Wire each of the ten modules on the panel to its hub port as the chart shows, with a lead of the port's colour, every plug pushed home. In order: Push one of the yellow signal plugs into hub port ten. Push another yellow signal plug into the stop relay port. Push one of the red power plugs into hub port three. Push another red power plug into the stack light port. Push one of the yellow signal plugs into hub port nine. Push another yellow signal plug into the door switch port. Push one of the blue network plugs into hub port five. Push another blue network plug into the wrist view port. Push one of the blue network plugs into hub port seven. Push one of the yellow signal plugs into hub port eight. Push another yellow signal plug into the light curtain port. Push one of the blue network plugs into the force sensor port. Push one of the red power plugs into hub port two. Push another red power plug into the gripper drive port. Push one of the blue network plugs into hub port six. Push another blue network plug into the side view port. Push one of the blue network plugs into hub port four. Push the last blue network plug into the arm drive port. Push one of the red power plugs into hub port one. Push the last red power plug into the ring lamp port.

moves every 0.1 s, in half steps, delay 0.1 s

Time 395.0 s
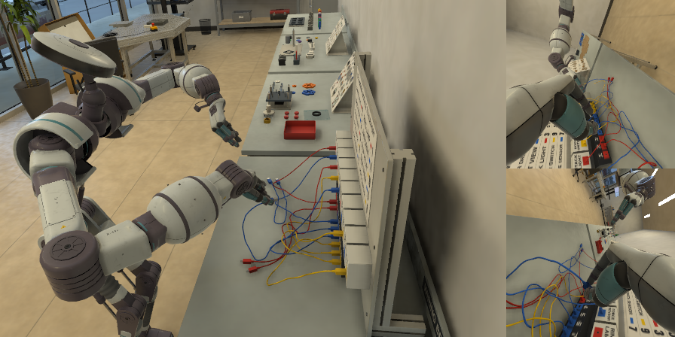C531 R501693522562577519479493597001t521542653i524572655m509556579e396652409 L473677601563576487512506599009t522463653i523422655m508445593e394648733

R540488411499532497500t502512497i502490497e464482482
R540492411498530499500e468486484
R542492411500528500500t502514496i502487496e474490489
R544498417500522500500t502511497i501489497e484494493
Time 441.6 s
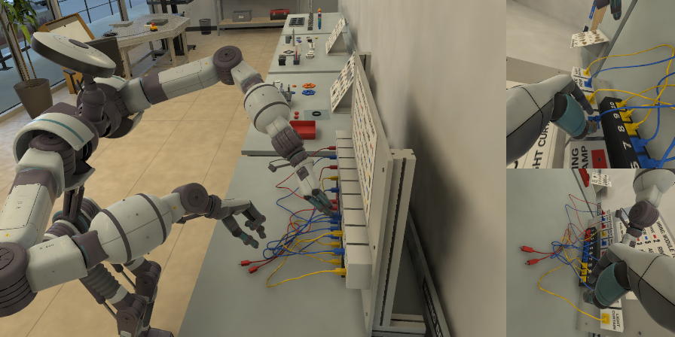C531 R491698481556577469554494584009t521537653i523579655m509554593e364648397 L548697513562578491501511599008t520461653i523422655m509445581e471614636

R495524531498556499500 L465490579500490500500t501501500m500500506
R495522531498558499500 L467494593502486501500
R495524531498558499500 L471498599502484501500m499500503e473510591
R496524529496558498500 L476496599502484501500
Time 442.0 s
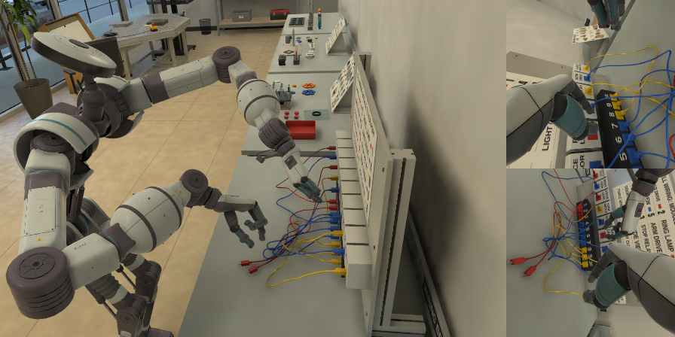C531 R489703487539577450583494555009t521537653i523579655m509554593e380657402 L541694530563578497491511599009t521463653i523421655m509445587e467618656

R497524527496558498500 L478498599503486499500m500500503
R497528527497558501500 L477502601502486501500m500500503
R497526527497558501500e603544572 L479498602502484501500e459506582
R496522524496554500500e591536571 L482496595503484499500m500500502e459500572
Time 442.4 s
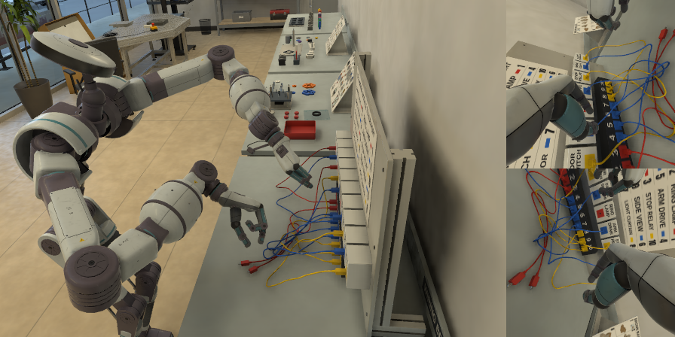C531 R488708491519577440597493521009t521537653i523579655m509554593e400668414 L536694550563578504482510598009t521463653i523421655m509446591e459621675

R496516518496540500500 L484498570502488501500
R498512514497530501500e555490540 L488496547502492501500
R498514510499524502500e558436528 L491500540502492501500
R500510509499524502500e563394526 L491500540500494500500
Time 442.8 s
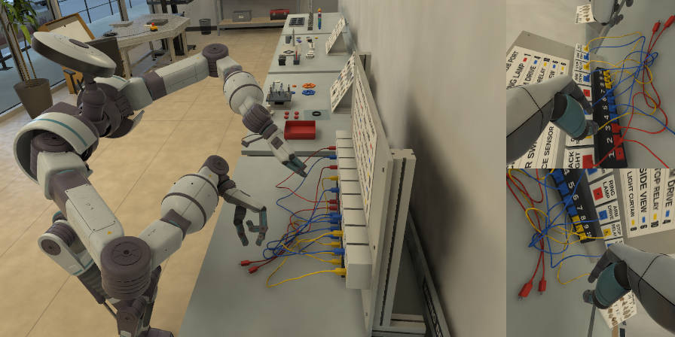C531 R486712495498577436599493488009t521537653i523579655m509554593e415672426 L532693567562577510473509596009t521463653i523421655m509446593e452622687

R500510511499526502500e566376534 L491500549500492500500
R498510514499532502500e568376548 L487498560502490501500
R496512514501538503500e565390560 L486498566502490501500
R498514514502542501500e561406569 L484496574503490499500
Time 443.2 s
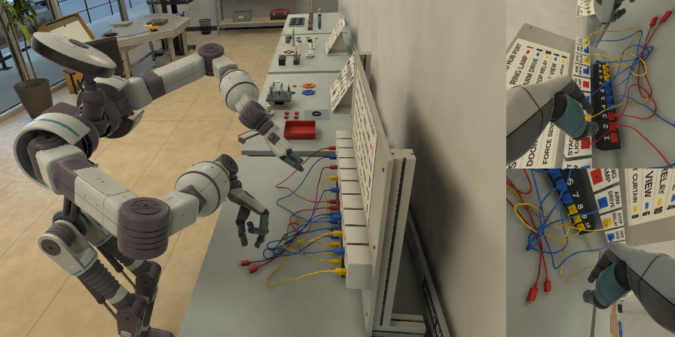C531 R485715497485576437595493468009t521537653i523579655m509554593e429648433 L530693579562577515467509594009t521463653i523421655m509446593e446623695

R497520516502550501500e558424576 L481500586503486499500
R496522518502556501500e554440581 L479496596502484501500
R497522521502556501500e545458575 L479496602502484501500
R496522520501556503500e537474565 L479498602502484501500
